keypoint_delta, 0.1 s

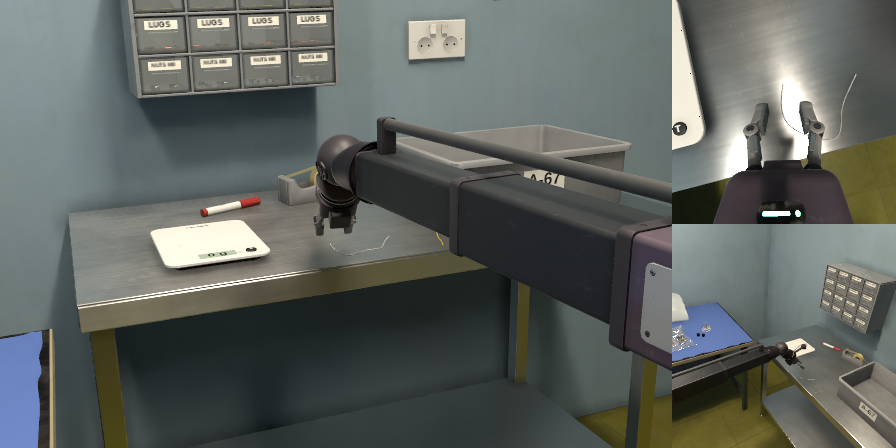R -14 348 1194, -9 71 69, 99 -1 13, 35. Camera 1170, -1 28 96, 100 3 0

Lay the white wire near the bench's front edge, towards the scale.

R515492454463474518532474527
